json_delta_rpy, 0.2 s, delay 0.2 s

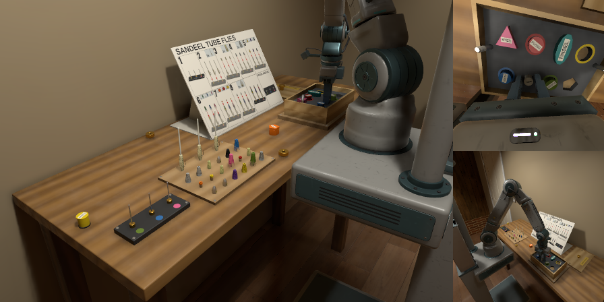R 308 -314 65, 0 0 -100, 23 -97 0, 26. Base. Camera -131 836 480, 54 -71 -46, -80 -60 -3

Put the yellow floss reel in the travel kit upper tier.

{"arm": {"position": {"x": 1.3, "y": 20.7, "z": 18.3}, "rotation": {"roll": 0.1, "pitch": -0.1, "yaw": -0.3}}}
